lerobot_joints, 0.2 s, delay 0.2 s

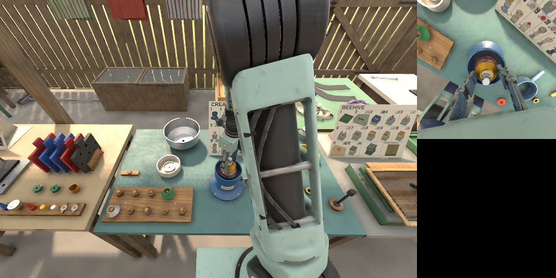R joints -34 26 -32 123 22 37 -63, 421 47 174, 0 0 -100, 77 -64 0, 56. Torso joints 421. Base. Camera 0 135 765, 69 0 -73, 0 -100 0
{"j1.pos": -34.4, "j2.pos": 25.6, "j3.pos": -31.7, "j4.pos": 123.3, "j5.pos": 22.2, "j6.pos": 36.8, "j7.pos": -62.8, "grip.pos": 41, "t1.pos": 421.0, "forward.pos": 0.0, "left.pos": 0.0, "turn_left.pos": 0.0}

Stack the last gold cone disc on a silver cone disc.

{"j1.pos": -34.3, "j2.pos": 25.7, "j3.pos": -31.6, "j4.pos": 123.3, "j5.pos": 22.2, "j6.pos": 36.6, "j7.pos": -62.9, "grip.pos": 51, "t1.pos": 421.0, "forward.pos": 0.0, "left.pos": 0.0, "turn_left.pos": 0.0}
